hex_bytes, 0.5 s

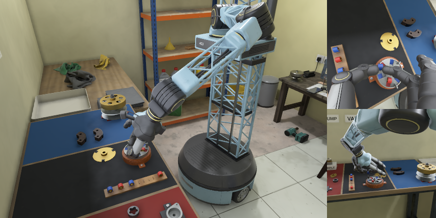R -137 536 700, -53 83 18, 1 -20 98, 7, tips 0 -18 158, 30 101 173, 0 12 160, -30 107 171. Camera 616, -1 47 88, 100 2 0

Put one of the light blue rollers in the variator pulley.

7B39D298175D7D79CAFFF800800800800800800800800800800800800
